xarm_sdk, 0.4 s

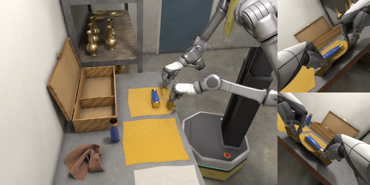R 421 225 55, 26 26 -93, 77 53 36, 0, tips 18 51 135, 17 64 136, 7 49 68, -11 46 60. L 370 363 57, 37 -3 -93, -93 -8 -37, 0, tips 18 -50 135, 17 -61 136, 7 -49 68, -11 -47 60. Base. Camera 365 1200 742, 18 -77 -61, -98 -22 0
right.set_servo_cartesian([421.0, 225.4, 54.7, 158.9, -3.6, 125.9])
right.set_gripper_position(0)
right.move_thumb(18.5, 50.6, 134.7)
right.move_index(16.7, 64.4, 136.5)
right.move_middle(7.0, 49.2, 67.7)
right.move_ring(-10.9, 46.4, 60.0)
left.set_servo_cartesian([370.5, 363.1, 56.9, -158.4, -3.5, -86.5])
left.set_gripper_position(0)
left.move_thumb(18.4, -49.9, 134.6)
left.move_index(17.1, -60.7, 136.5)
left.move_middle(6.9, -49.1, 68.1)
left.move_ring(-10.7, -47.1, 60.0)
base.move(0.0, 0.0, 0.0)

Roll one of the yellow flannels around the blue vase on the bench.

right.set_servo_cartesian([448.9, 235.6, 75.0, 169.6, -7.1, 125.9])
right.set_gripper_position(1)
right.move_thumb(21.3, 72.5, 125.8)
right.move_index(21.6, 38.9, 125.7)
right.move_middle(7.0, 49.0, 67.3)
right.move_ring(-10.9, 45.5, 60.5)
left.set_servo_cartesian([398.5, 372.7, 76.6, -169.3, -7.0, -86.3])
left.set_gripper_position(4)
left.move_thumb(21.4, -72.9, 125.6)
left.move_index(21.9, -36.2, 126.1)
left.move_middle(6.9, -49.0, 68.0)
left.move_ring(-10.7, -47.2, 60.0)
